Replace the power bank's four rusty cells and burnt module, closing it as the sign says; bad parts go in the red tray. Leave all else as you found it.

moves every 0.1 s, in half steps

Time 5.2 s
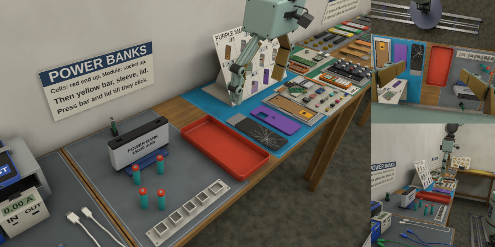C538 R552591409500600500425500433176e630429365

hold
R496488499
R493468496
R475454483
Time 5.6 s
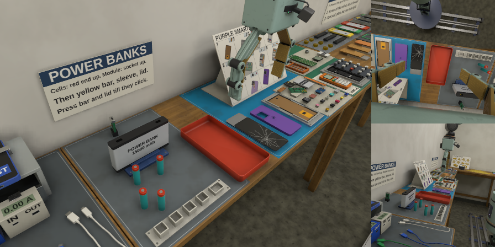C538 R551586408500600500425500434176e631428364

R452452469
R430462459
R417476452
R412490448
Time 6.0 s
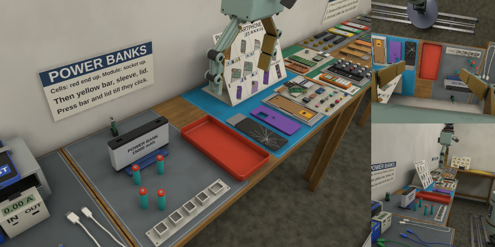C538 R535579399501600501425501434176e627429360

R412498448
R412502448
R410502448
R410502448
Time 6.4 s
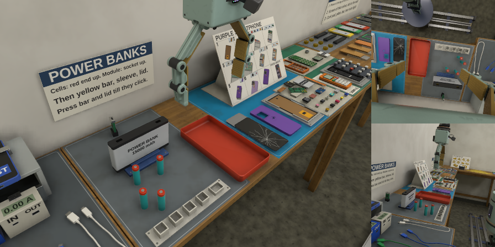C538 R516578387502600501425502434176e614434358

R410502448
R414502449
R421502453
R439502464
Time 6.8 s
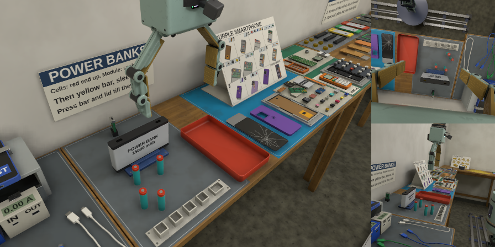C538 R498578376502600501425502434176e601440354

R457502474
R477502486
R491502496
hold
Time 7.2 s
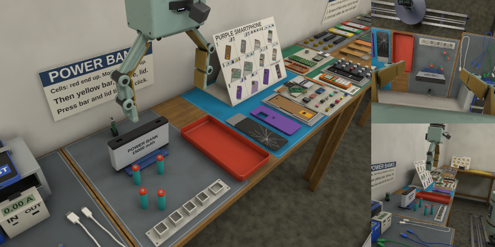C538 R494579374501600500425501434176e597442353

hold
hold
R492506506500512500460
R486514515500528500460
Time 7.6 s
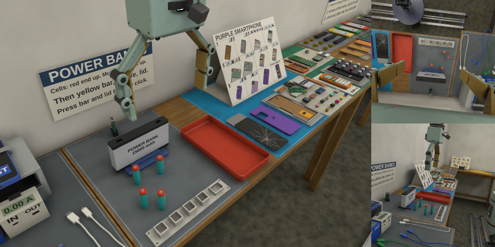C538 R493580375500600500421500439176e597442354

R477522525500542500460
R474526530500552500500
R471530534500556502460
R471530534501558502460
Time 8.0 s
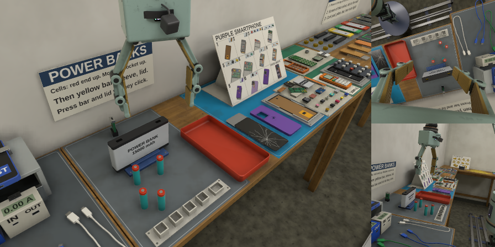C538 R487585382501600499403501475136e590447358

R471528534501560502460
R466528535501560502460
R470530536502558500460
R471530534501558502460
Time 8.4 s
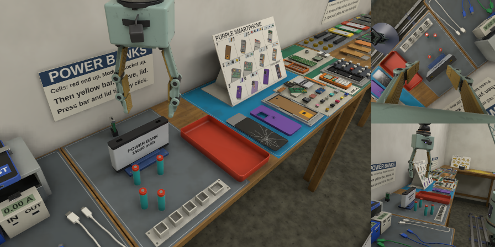C538 R480592389501600500402501521090e582453362

R472528530501560502460
R477524527501560502463
R480522522501558502500
R482522520501556502500
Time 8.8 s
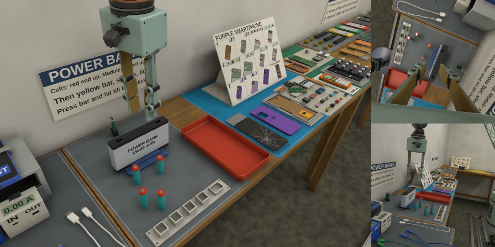C538 R475597395500600500422501562046e577459366

R479534524501542502500
R477548527502526500500
R482548520500512500500
R489540510
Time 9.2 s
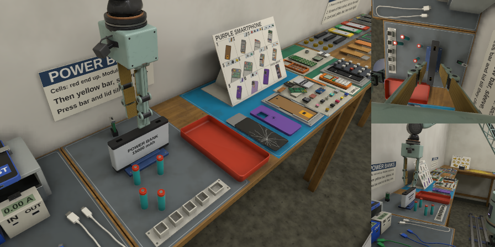C538 R471607399501600499434501575046e570465370

R500520502501500502500
hold
hold
hold
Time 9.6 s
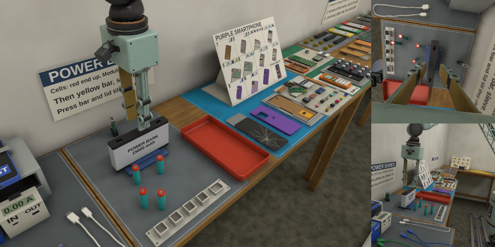C538 R471608400500600500434500575046e570466370

hold
hold
R502518499
R505534495
R503536497
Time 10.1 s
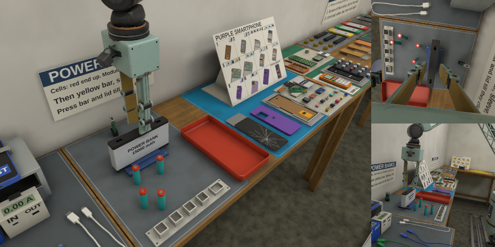C538 R471612399500600500434500575046e569467370

R500522498
R500512500
hold
hold
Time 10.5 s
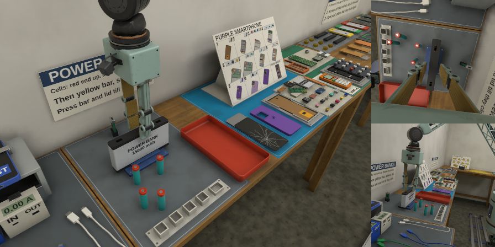C538 R472615399500600500434500575046e568468371

R500500500500500500460
R500500500500500500460
R500500500500500500460
R500500500500500500460
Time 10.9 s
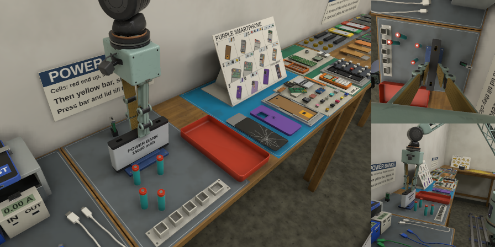C538 R472615399500600500434500575029e568468371

R500500500500500500471
hold
hold
hold
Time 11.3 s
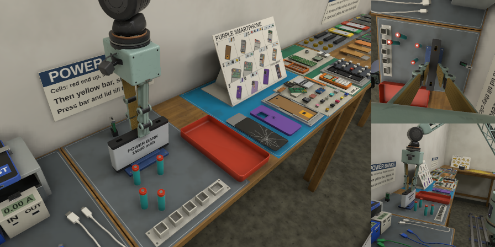C538 R472615399500600500434500575027e568468371

hold
hold
R498486500
R498472500
R500456500
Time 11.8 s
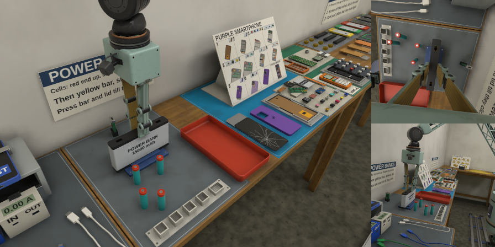C538 R472614399500600500434500575027e568468370

R501450504
R503482521
R503504544
R507524570500512500500
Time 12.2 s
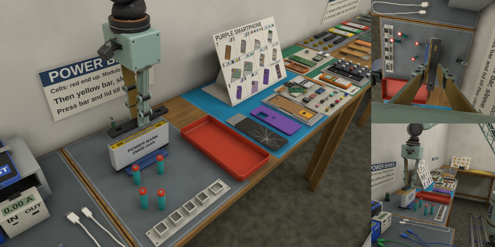C538 R472608403500600500434500575027e570466372

R508542589500524500500
R509554595500524502500
R509558593501522502500
R508564589504520501500
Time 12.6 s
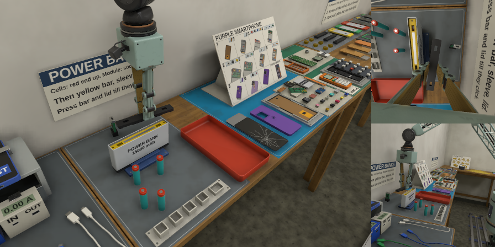C538 R474619423501600498448502585027e567474385

R506574580504518501500
R504578557
R504572532
R501552513
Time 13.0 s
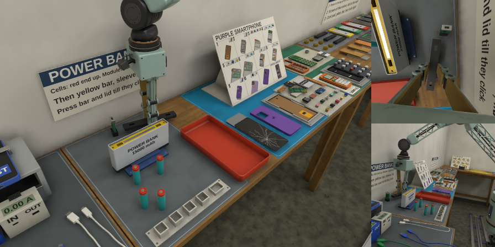C538 R475635437501600498455502589027e562484395

R501532504
R500512500
hold
hold
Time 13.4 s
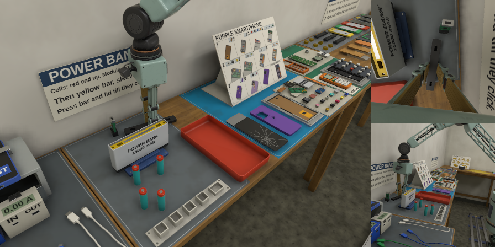C538 R475639437500600500455500589027e561486395

hold
R500502500500502500518
hold
hold
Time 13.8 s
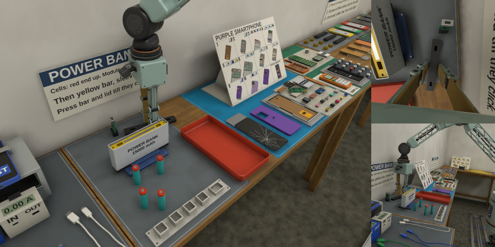C538 R475640437500600500456500590043e561486395

hold
R500494498
R500476498
R500454498
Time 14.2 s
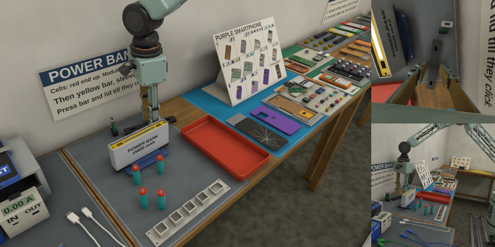C538 R475636437500600500456500590045e562485395

R498430485
R496418466500498500500
R494414443500490500500
R494424426500482498500
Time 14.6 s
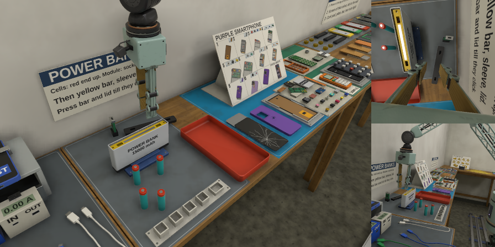C538 R474618428499600501451499587045e567475388

R493438416499480498500
R492446409499480498500
R491458407499478498500
R490474409499476498500
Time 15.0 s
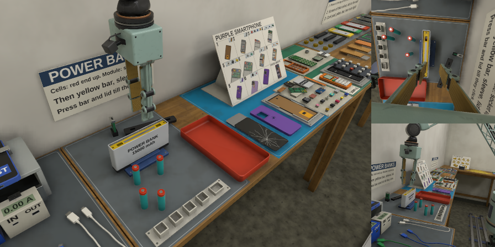C538 R472608408499600501437499578045e571467375

R494508428498484500500
R497538454
R497560479496500499500
R500568494
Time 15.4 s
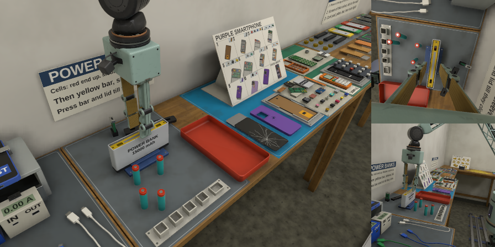C538 R472616399500600501434499575045e568467370

R500552500
R500530500
R500510500
R500504500
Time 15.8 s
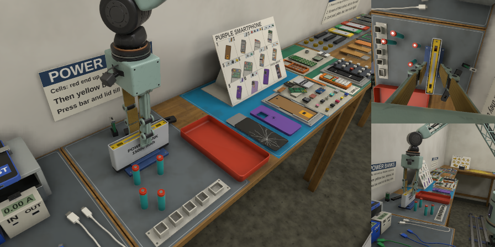C538 R472622399500600500434500575045e565471371

hold
R500500500500500500481
hold
hold
hold
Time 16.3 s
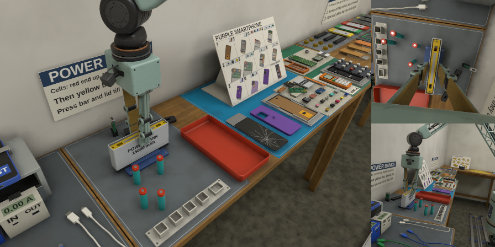C538 R472622399500600500434500575029e565471371

hold
hold
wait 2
R500484500
R500466500
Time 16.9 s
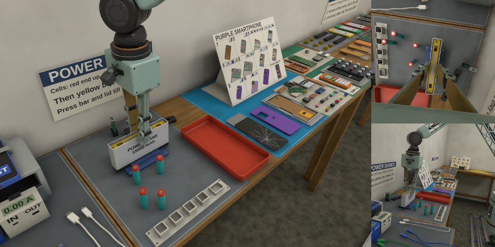C538 R472621399500600500434500575028e565471371

R500440500
R500422500
R500408500
R498412501
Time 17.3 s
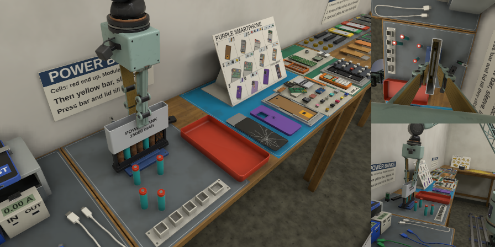C538 R471604399499600500434500575028e571465370

R484440506500502500500
R466476512500504500500
R443516520499508498500
R429538525499512498500
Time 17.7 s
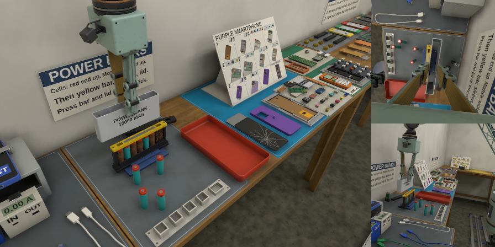C538 R463600402500600500438500578028e568467371

R420558529500514500500
R427564527501512502500
R447572520501508502500
R470580511
